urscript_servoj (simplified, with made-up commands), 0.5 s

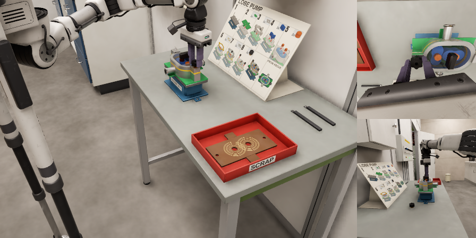R joints -19 97 80 99 81 98 106, 676 -262 152, 0 0 -100, 13 99 0, 30. Torso joints 607. Camera -76 -941 633, 56 58 -58, 70 -71 -3
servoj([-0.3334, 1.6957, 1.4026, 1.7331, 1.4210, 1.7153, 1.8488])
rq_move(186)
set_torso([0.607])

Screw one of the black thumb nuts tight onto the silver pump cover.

servoj([-0.3269, 1.6853, 1.3994, 1.7271, 1.4270, 1.7280, 2.0790])
rq_move(255)
